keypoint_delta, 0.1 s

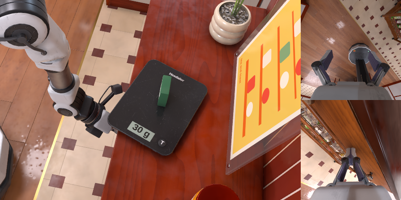R 27 947 418, 73 67 -14, 48 -65 -59, 0. L -334 606 1098, 0 100 0, 57 0 -82, 96. Camera 1658, 8 87 49, 100 -9 0

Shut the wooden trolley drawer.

R502500499 L500500500500500500500500500
